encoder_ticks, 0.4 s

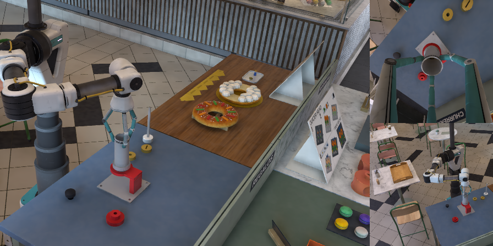R joints 98 52 -91 106 -85 93 -136, 472 -183 215, 0 0 -100, 98 18 0, 49, tips 0 -28 198, 27 15 199, -27 18 199. Torso joints 372. Base. Camera 1108 -1410 1170, -26 81 -53, 93 36 9
3163,2641,1011,3255,1078,3103,497,49,0,-28,198,27,15,199,-27,18,199,372,0,0,2048

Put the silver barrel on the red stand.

3174,2637,993,3255,1081,3091,1204,34,0,2,189,-17,-8,179,16,-7,180,373,0,0,2048
